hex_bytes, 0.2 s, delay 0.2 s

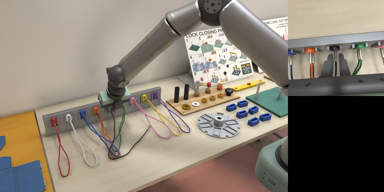R -135 539 844, -23 87 44, 89 0 46, 13. Camera 606, 0 49 87, 100 0 0

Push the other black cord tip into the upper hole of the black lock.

82E81D73E7A48018A0E2E
